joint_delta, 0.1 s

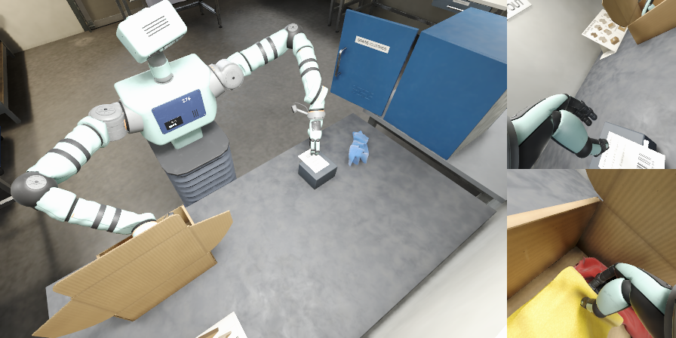R joints 93 69 -119 111 70 -39 90, 446 -250 38, -27 11 -96, 96 3 -27, 2, tips 13 34 103, 18 47 104, 3 48 105. L joints 18 105 -28 117 114 -34 -2, 424 370 174, 7 -5 -100, -85 52 -9, 35, tips 13 -16 104, 18 -63 106, 3 -63 106. Torso joints 294. Base. Camera 884 -138 925, -54 28 -79, 54 84 -7

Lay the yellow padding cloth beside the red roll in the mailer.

R494498501496493502503498t500505499i500496498m500499499 L500500500500500500500499t500500500i500500500m500500500 B500500500
